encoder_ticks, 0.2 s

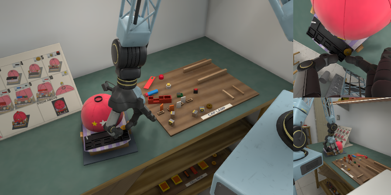R joints -13 31 2 130 38 21 64, 525 186 72, -2 24 -97, 8 -97 -24, 18, tips 0 -23 158, 30 123 159, 0 19 158, -30 122 159. Torso joints 553. Camera 76 481 656, 56 -52 -64, -71 -70 -6
1904,2396,2069,3528,2481,2289,2773,18,0,-23,158,30,123,159,0,19,158,-30,122,159,553

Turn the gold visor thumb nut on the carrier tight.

1881,2406,2069,3517,2485,2283,2791,21,0,-23,158,30,126,156,0,21,161,-30,125,157,552
